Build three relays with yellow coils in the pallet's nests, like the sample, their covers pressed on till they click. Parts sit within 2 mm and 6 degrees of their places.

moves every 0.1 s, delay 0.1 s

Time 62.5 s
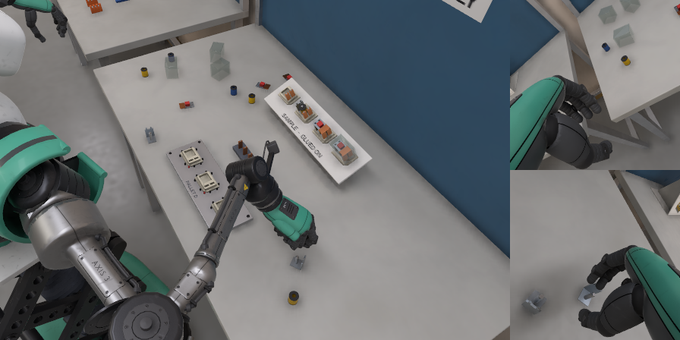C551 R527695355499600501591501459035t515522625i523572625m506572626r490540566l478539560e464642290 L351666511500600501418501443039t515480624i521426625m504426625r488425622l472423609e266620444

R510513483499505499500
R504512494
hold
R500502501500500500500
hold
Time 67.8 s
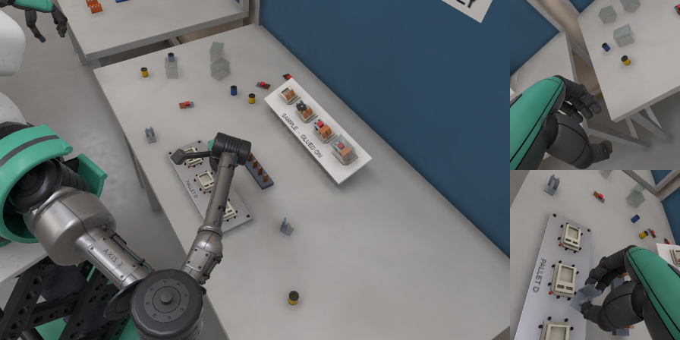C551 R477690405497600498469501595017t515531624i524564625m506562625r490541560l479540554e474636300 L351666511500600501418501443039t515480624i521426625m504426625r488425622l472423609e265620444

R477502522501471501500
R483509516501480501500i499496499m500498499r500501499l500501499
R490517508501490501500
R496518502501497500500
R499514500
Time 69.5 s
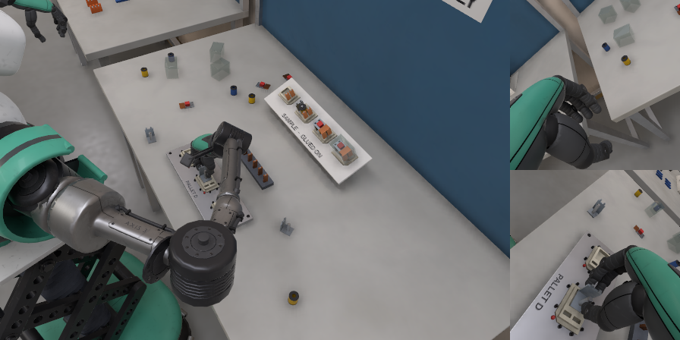C551 R469700412497600498442500581017t515531624i524564625m506562625r490542559l478541553e482633314 L351666511500600501418501443039t515480624i521426625m504426625r488425622l472423609e265620444

Ri500497499m500499500
Rt500502499i500499500m500499500r500500501l501499501
hold
hold
Rl500500501
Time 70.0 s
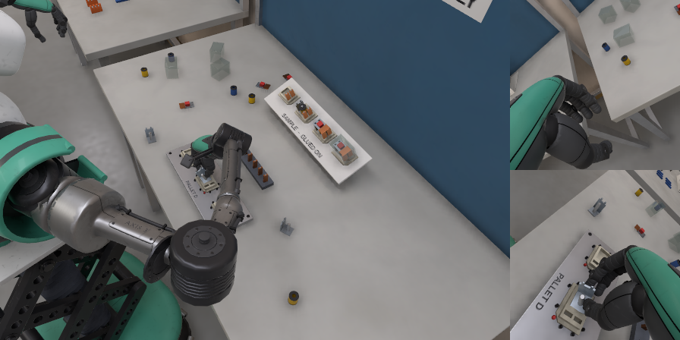C551 R469700412497600498442500581010t515536623i523562625m506560624r490542560l479540554e482633314 L351666511500600501418501443039t515480624i521426625m504426625r488425622l472423609e266620444

R500500499r500499501
hold
hold
hold
R500496499
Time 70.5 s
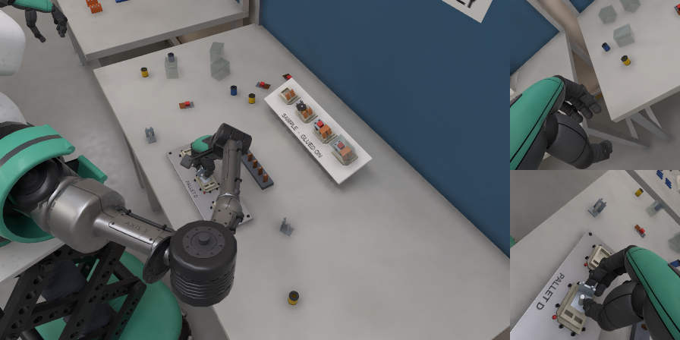C551 R469700412497600498442500581010t515536623i523562625m506560624r490541561l479540555e482633313 L351666511500600501418501443039t515480624i521426625m504426625r488425622l472423609e266620444

R500493499
hold
R499497500
hold
hold
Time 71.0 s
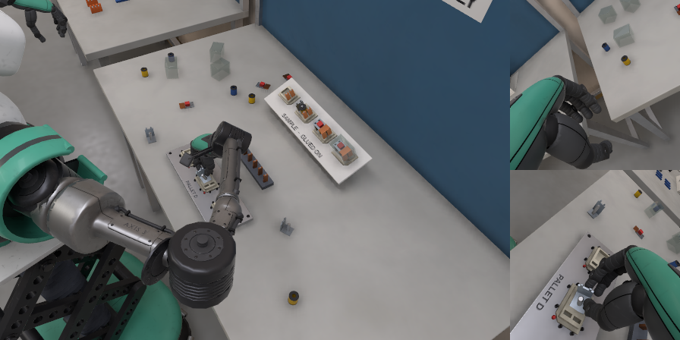C551 R469698412497600498442500581010t515536623i523562625m506560624r490541561l479540555e482633313 L351666511500600501418501443039t515480624i521426625m504426625r488425622l472423609e266620444

hold
R501502500t500501500m500499500r500500499
R501503500
Rt500497501i500502500m500502500r500500501l500500501
R500501500t500490502i500507501m500508501r500500504l500500502
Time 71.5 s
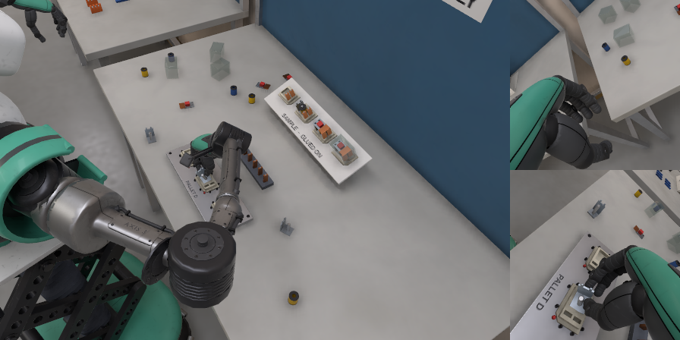C551 R469699412497600498442500581009t515537623i523562625m506560624r490541560l479540555e482633313 L351666511500600501418501443039t515480624i521426625m504426625r488425622l472423609e265620444

Rt500486502i500509501m500511501r500499505
Ri500507500m500509500r500499504l500500502
Rm500505500r500500502l500500502
hold
Rt500499499
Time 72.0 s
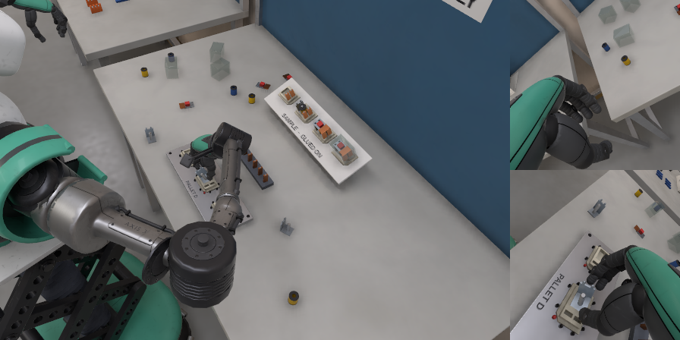C551 R469699412497600498442500581034t515523625i523571625m506572625r490540566l478540558e482633313 L351666511500600501418501443039t515480624i521426625m504426625r488425622l472423609e266620444

Rl500499501
hold
hold
R501500501l501500501
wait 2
R499499499
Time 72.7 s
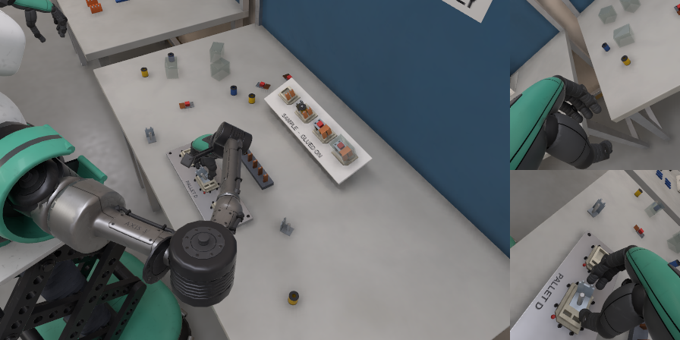C551 R470699412497600498442500581034t515522624i523571625m506572625r490540566l479539560e482633313 L351666511500600501418501443039t515480624i521426625m504426625r488425622l472423609e266620444

hold
hold
hold
R499501500502500496500
R497501499504501493500
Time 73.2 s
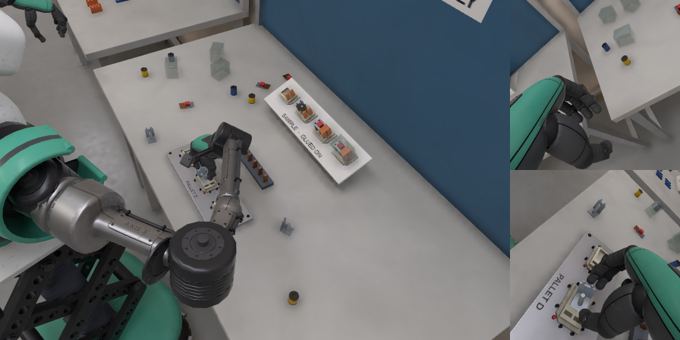C551 R469699412498600499442500581034t515522624i523571625m506572625r490540566l479539560e482633313 L351666511500600501418501443039t515480624i521426625m504426625r488425622l472423609e265620444

R495501498505502490500
R495501497506503489500
R495502497507503488500
R495502497508503488500
R496502497508503488500
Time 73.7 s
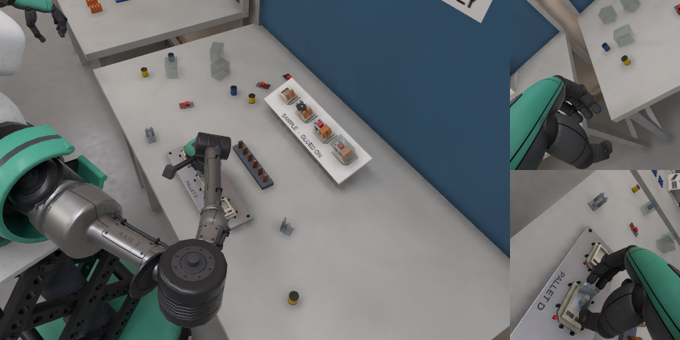C551 R468700411520597511446502584034t515522624i523571625m506572625r490540566l479539560e478636305 L351666511500600501418501443039t515480624i521426625m504426625r488425622l472423609e265620444

R496502498507502489500
R496501498506502492500
R497500499504501494500
hold
hold
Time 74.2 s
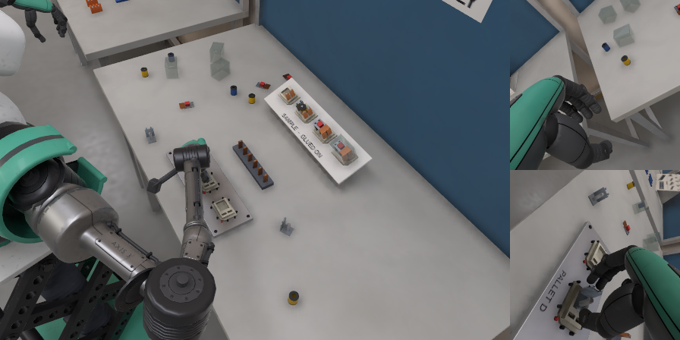C551 R467701411531594517448502586034t515522624i523571625m506572625r490540566l479539560e475637301 L351666511500600501418501443039t515480624i521426625m504426625r488425622l472423609e266620444

hold
Rt500505500i500495500m500495500
R500500500t500510500i500490500m500489500
Rt500511500i500490500m500489500
Rt500503499i500499499m500498499l500500499
Rt501504499i500499499m500499499r500500497l500500497
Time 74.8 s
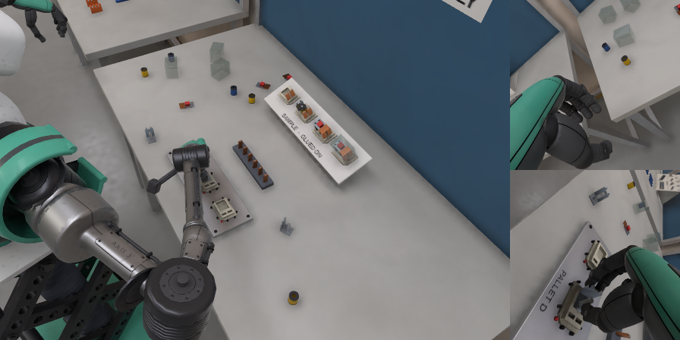C551 R467701411531594517448502586018t515530624i524563625m506563626r490540566l479539560e475637301 L351666511500600501418501443039t515480624i521426625m504426625r488425622l472423609e266620444

Rt501506499i500497500m500498499
Rt500505499i500496500r500500497l500500497
Rm500497499r500500497l500500498
Rl500501498
Rr499501498l500501498
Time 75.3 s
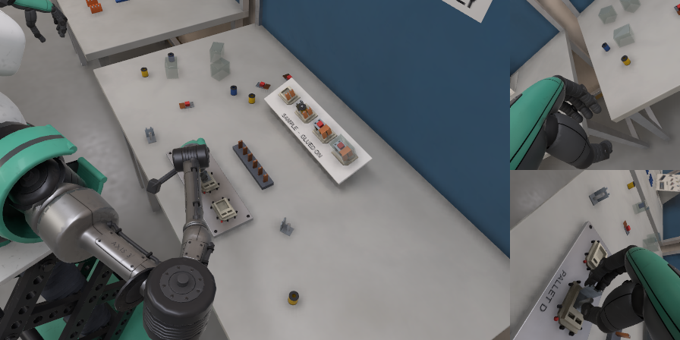C551 R467701411531594517448502586018t515530624i524563625m507563625r491540561l479540555e475637301 L351666511500600501418501443039t515480624i521426625m504426625r488425622l472423609e265620444

Rr499501498
hold
R499499499
R499499498501499500500
R498499498
R499499498499499501500
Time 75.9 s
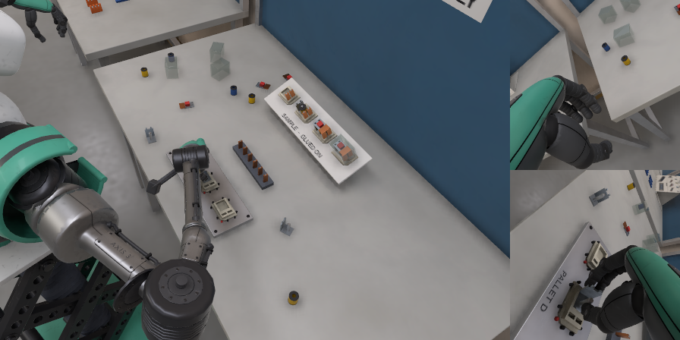C551 R466701410530594518447501585018t515530624i524563625m507563625r490541559l478540554e474638300 L351666511500600501418501443039t515480624i521426625m504426625r488425622l472423609e266620444

R500499499497500504500
R502499501495500507500
R504500503494500511500
R506500503493500513500
R507501503492500514500
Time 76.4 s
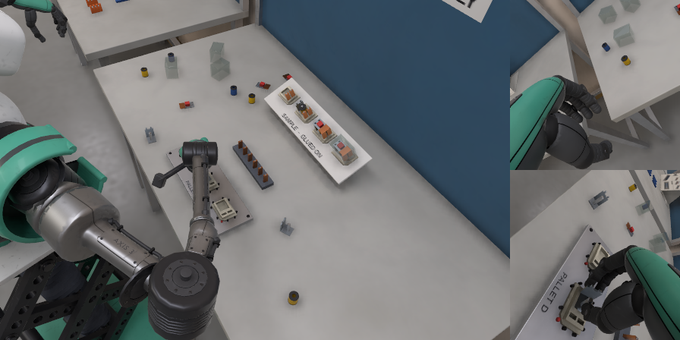C551 R467701411515599509447500585017t515530624i524563625m507563625r490541559l478540554e477636304 L351666511500600501418501443039t515480624i521426625m504426625r488425622l472423609e265620444

R506501503492500514500
R506501503493500512500
R505502502494500509500
R503502501497500505500
R501502500
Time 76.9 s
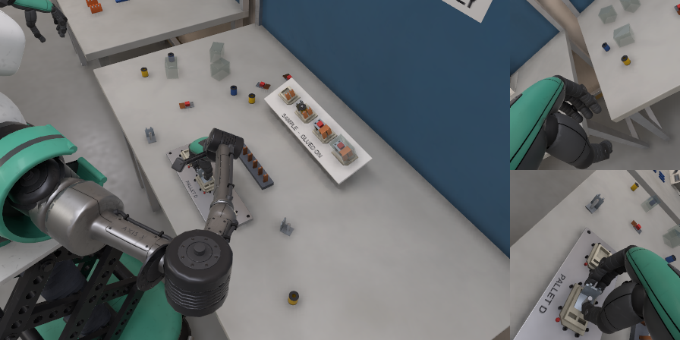C551 R469701412499600499447500585017t515531624i524563625m507563625r490541559l478540554e481634311 L351666512500600501418501443039t515480624i521426625m504426625r488425622l472423609e265620444

R500501499500500500500t502504500i499496499l501500499
hold
hold
hold
Rt501503499i499497499m500498500
Rt500501500i500499500m500499500
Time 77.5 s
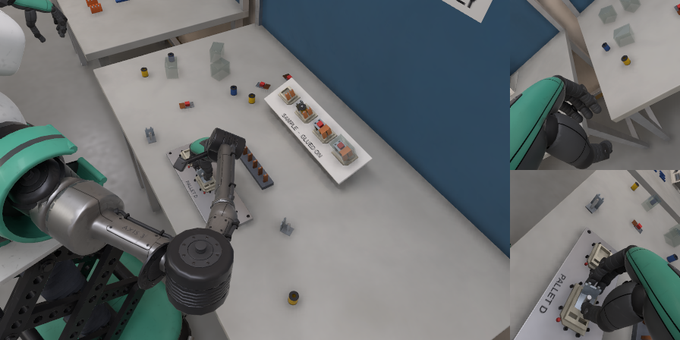C551 R468701411499600499447500585017t516531624i524563625m507563625r490541559l479540553e481634311 L351666511500600501418501443039t515480624i521426625m504426625r488425622l472423609e265620444

R501501500t500499500i500501500m500501500
Ri500501500
Rt500498500i500502500m500502500
R500500500t500497500i500502500m500502500
Rt500494500i500505500m500505500r500500501l500500501
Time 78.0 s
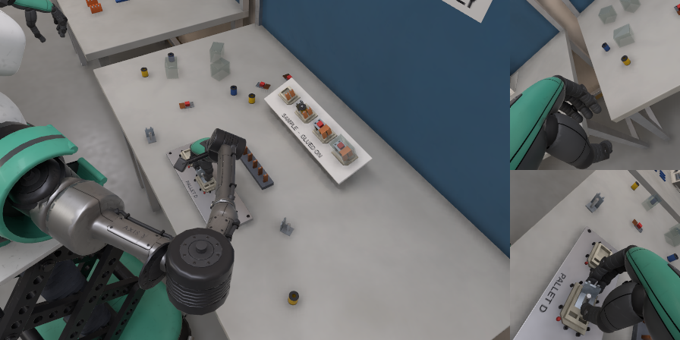C551 R469702411499600499447500585023t515528624i524566626m507566625r490541559l479540553e481634311 L351666511500600501418501443039t515480624i521426625m504426625r488425622l472423609e266620444

Rr500500502l500499503
Rl500499504
Rr500500502l501499504
Rr500500502
Rr500500502
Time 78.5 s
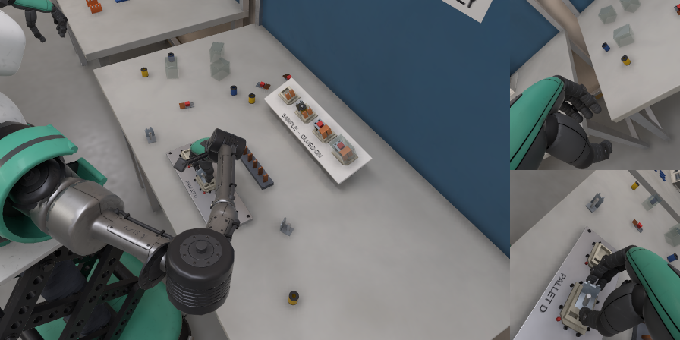C551 R469702411499600499447500585031t515524624i524570626m507570625r490541563l479539558e481634311 L351666511500600501418501443039t515480624i521426625m504426625r488425622l472423609e266620444

Rr500500502l500500501
R499500499502500497500r500500502l500500501
R498500498503501494500r500500502
R496499498505501491500
R496498498506501489500r500499501
R496498497507501488500r500499501
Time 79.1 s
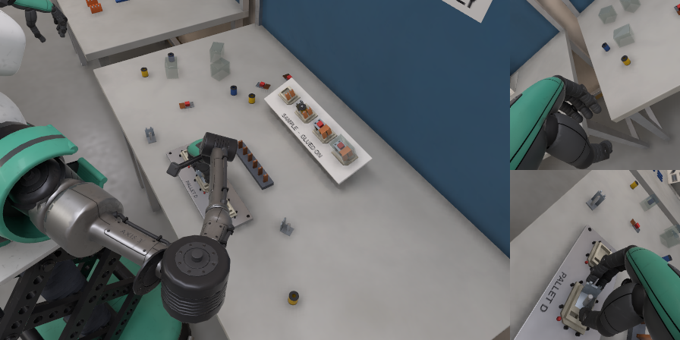C551 R468701411510599505448501585031t515524624i524570626m507570625r490541565l479539559e479635307 L351666511500600501418501443039t515480624i521426625m504426625r488425622l472423609e266620444

R497499497507502488500
R497500498507501489500
R496500499506501490500
R497500499505501493500
R498499499504501495500
